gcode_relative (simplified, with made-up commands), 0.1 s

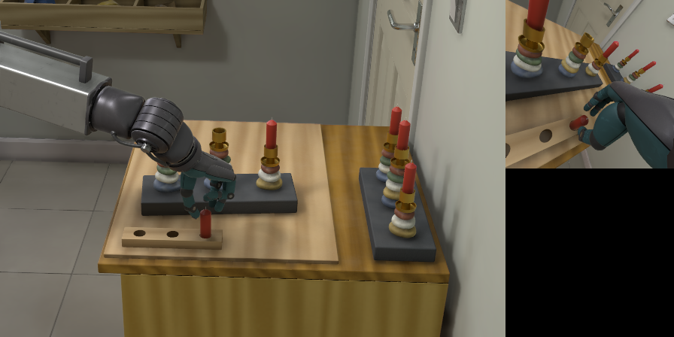R 726 -200 887, -1 0 -100, 82 57 0, 30, tips 15 25 122, 24 71 123, 6 70 122, -9 31 78, -18 33 70. Base. Camera 639 -1483 1667, 12 87 -48, 99 -12 3

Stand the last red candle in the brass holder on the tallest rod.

G91 G1 X0.2 Y-0.4 Z-4.1 A0.0 B0.0 C0.0 S28.0
M100 (thumb) 0.0 -4.4 1.0
M100 (index) 1.0 1.3 0.0
M100 (middle) 0.0 1.4 1.0
